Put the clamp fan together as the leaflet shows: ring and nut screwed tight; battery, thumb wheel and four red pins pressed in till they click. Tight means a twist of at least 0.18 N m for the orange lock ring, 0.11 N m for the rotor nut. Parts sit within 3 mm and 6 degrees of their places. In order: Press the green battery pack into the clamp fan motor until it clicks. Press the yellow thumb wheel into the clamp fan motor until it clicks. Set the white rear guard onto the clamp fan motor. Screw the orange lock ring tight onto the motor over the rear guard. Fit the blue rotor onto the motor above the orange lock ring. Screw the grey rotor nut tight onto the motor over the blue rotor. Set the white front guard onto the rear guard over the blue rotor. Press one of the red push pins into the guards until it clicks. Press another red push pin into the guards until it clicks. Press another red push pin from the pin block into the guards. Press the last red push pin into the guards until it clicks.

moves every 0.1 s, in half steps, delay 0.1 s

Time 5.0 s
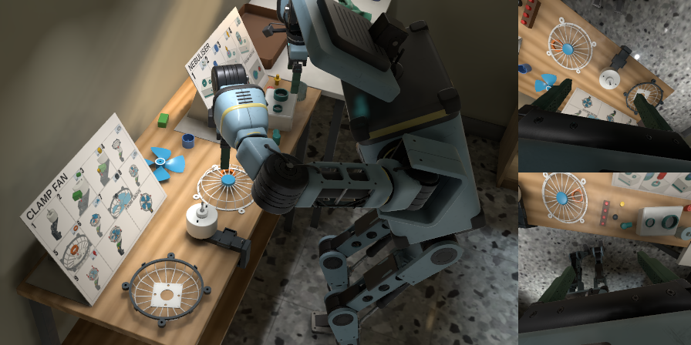C543 R545746610501600500498500600110e549718681 L501755538501600500502500400110e528711466

hold
R500506500e496510499 L500506500e496512499
R500518500e487530497 L500522500499500498500e488542501
R498534501499500498500e481554493 L500538500e484570502
R498546501e479566491 L500548500e482584503
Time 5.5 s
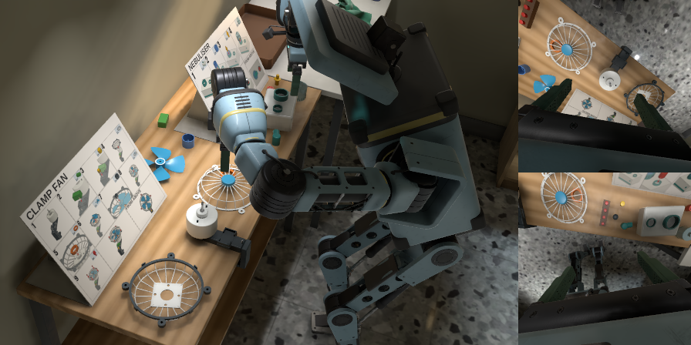C543 R545750610501600500498500600110e547725681 L501760537502600500502500400110e526720467

R500552500e479568493 L501552502e484584502
R502558499e484568496 L501558502e486582502
R500556500e487560497 L500554500e488574501
R500548500e489554497 L500548500e490566503
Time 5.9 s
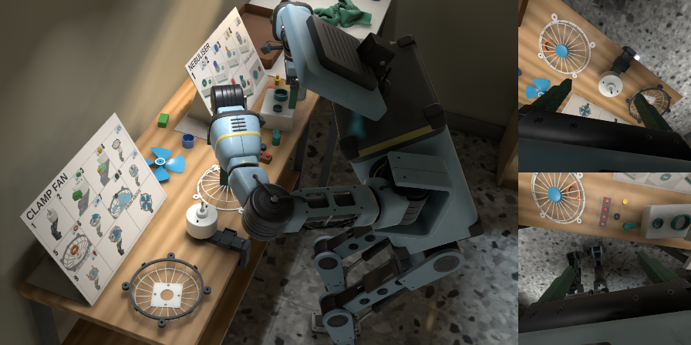C543 R545762610501600500498500600110e543739680 L501772538501600500502500400110e523738467

R500540500e489546497 L500540500e492558502
R500538500e491542496 L500536500e492552502
R500534500e491540496 L500532500e492550502
R502524499e488532495 L500522500e493544504
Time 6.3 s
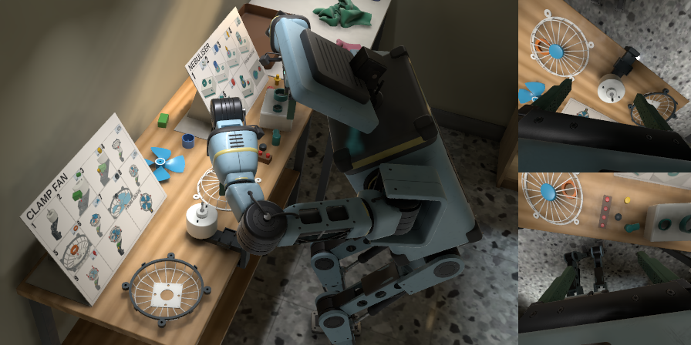C543 R545770610501600500498500600110e541749679 L501780538501600500502500400110e521750468

R502508499501500502500e493516496 Le494526508
R500500500
L502500501501500502500
hold
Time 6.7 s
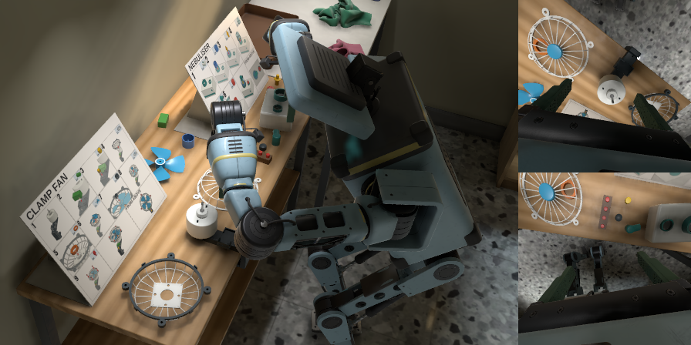C543 R545771610500600500498500600110e540751679 L501781538501600500502500400110e520753468

L500502500
B500499499
B500496493
B500491482
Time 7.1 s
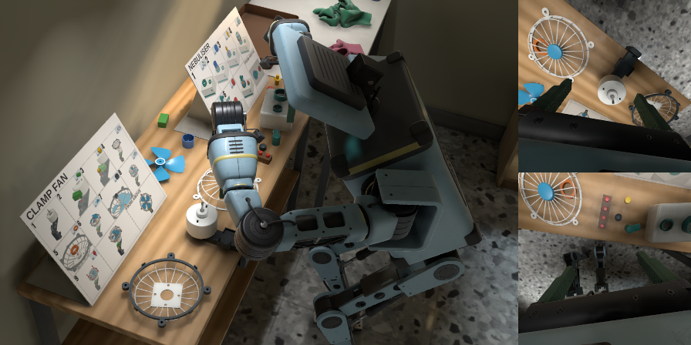C543 R546771611500600500499500600110e541751680 L501781539500600500501500400110e520753470

B499485469
B499478457
B499473448
B498470441
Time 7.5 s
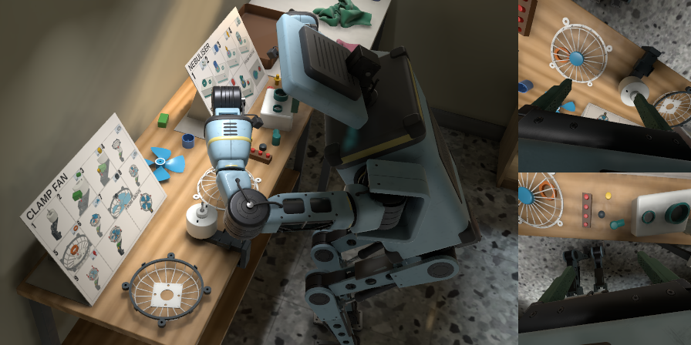C543 R553771628500600500511500599110e557751697 L500781562501600500489500401110e511753491

B498467435
B498465432
B497465431
B497466433
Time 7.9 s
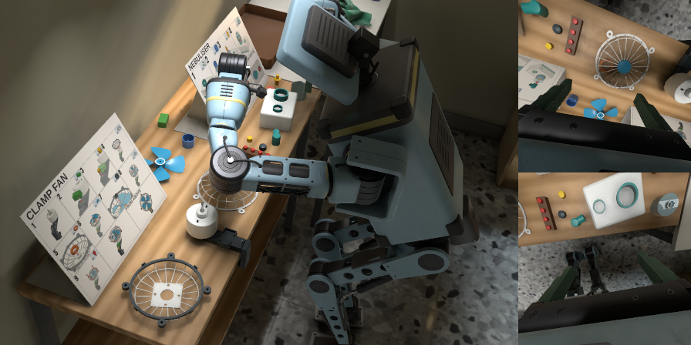C543 R570772655500600500531500595110e588751721 L505781601501600500469500405110e501753529

B498468437
B498472444
B499476452
B499481462
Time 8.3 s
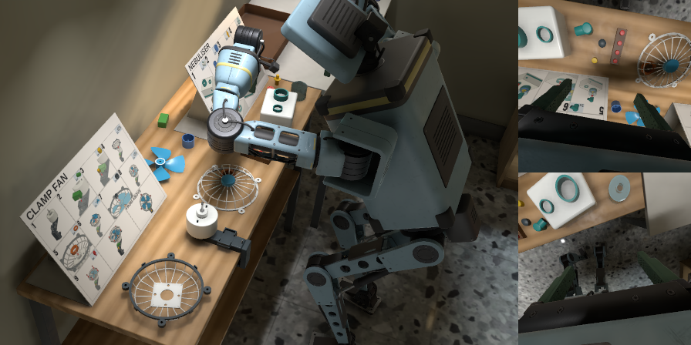C543 R589772674500600500547500588110e618751737 L515781633500600499453500412110e499753562

B499487473
B500493486
hold
hold
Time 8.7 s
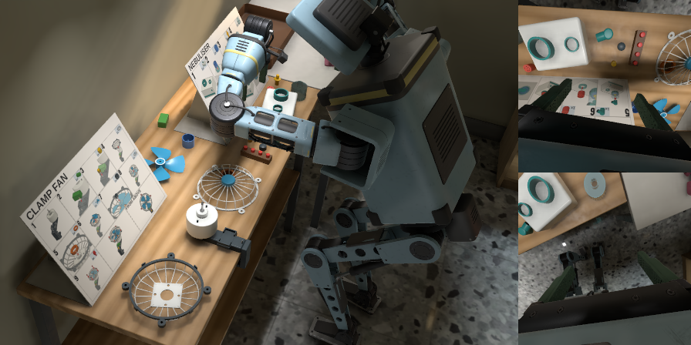C543 R596771679500600500551500586110e627751741 L520781642500600499449500414110e500753572

hold
hold
hold
hold
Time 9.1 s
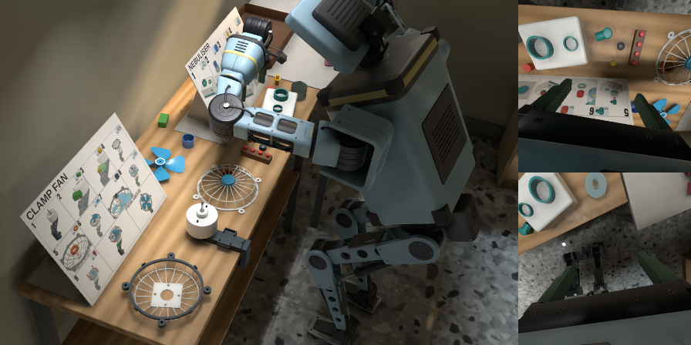C543 R595771679500600500551500586110e627751740 L519781641500600500449500414110e499753572

hold
L493502491499494498500
L487504483499486496460e493494477
L480508472496476493460e492484465
L475510463495470491460e492476450
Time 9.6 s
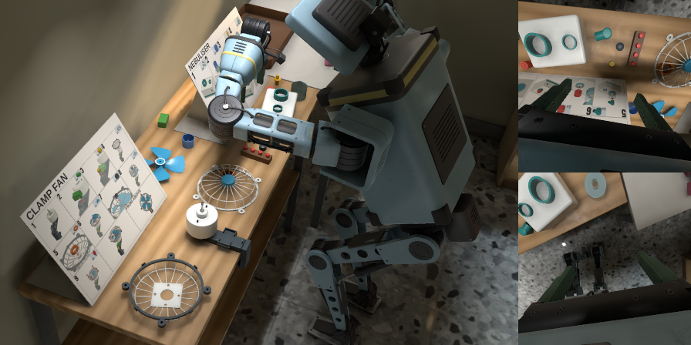C543 R595772679500600500551500586110e627751740 L517782639502600499455500411100e498752568

L470510461497466490460e492474444
L470512459497464490465e494474443
L468510459497464488500e497474445
L468508459499464488500
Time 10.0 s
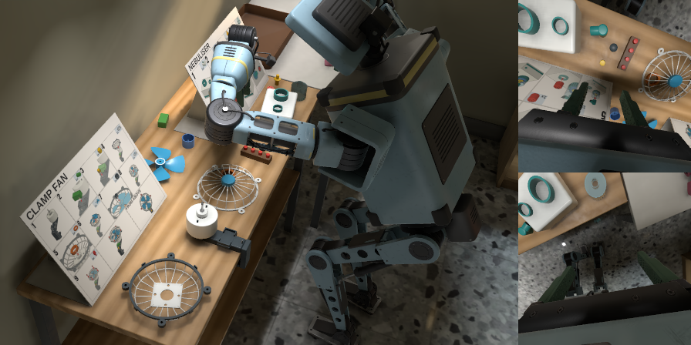C543 R595771679500600500551500586110e627751740 L511784630510599498479500402044e497746555

L470512459501464487500
L470512461501466489500
L470512461501466489500
L469510463501464487500
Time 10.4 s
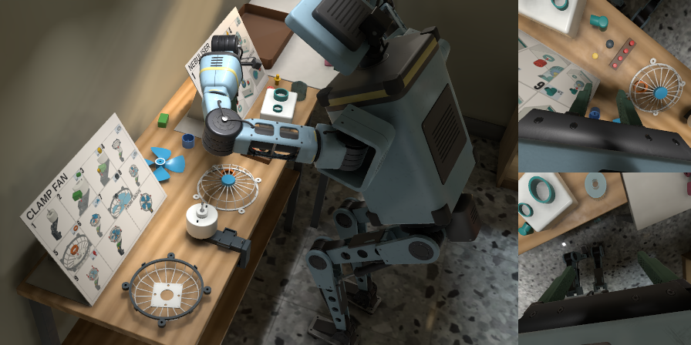C543 R595771679500600500551500586110e627751740 L505786622519598502506500400044e497749544

L469510463501464489500
L468512467501464489500
L464514475503464489500
L462516484506466490500
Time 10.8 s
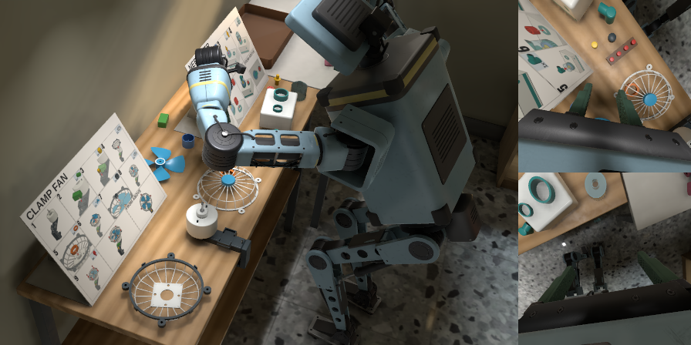C543 R595771679500600500551500586110e627751740 L498789614526596509533500406044e498752534

L458520491506466490500e506508471
L456520500506464490500
L454522505506464492500
L453524509506466492500e501526496
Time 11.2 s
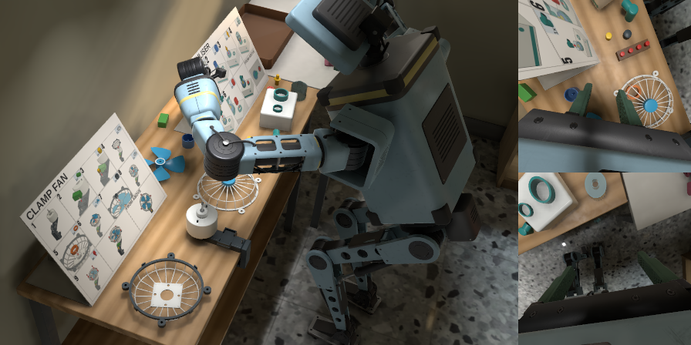C543 R595771679500600500551500586110e627751740 L489793613530593520557500418044e499754530

L451522512508464492500
L451522512508464492500
L451522510509464493500
L451522512509464495500
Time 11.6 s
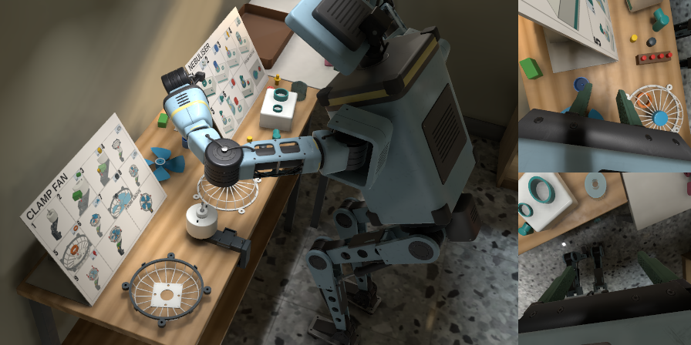C543 R595771679500600500551500586110e627751740 L478798615529590533576499435044e499759530

L452522514509464495500
L451518518511466495500
L455518523512466497500
L456516527510464497500
